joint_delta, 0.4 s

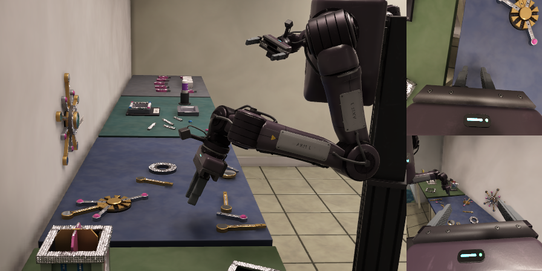R joints 79 128 -96 121 -2 72 -131, 330 -345 398, 41 91 -7, 85 -35 39, 110. L joints -20 -3 29 129 -67 -82 -112, 364 329 85, 35 17 -92, 44 -90 0, 30. Torso joints 805. Base. Camera 37 1344 539, 28 -92 -27, -96 -29 3

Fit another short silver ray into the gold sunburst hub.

R500502500502500500500500 L426534463542501536536500
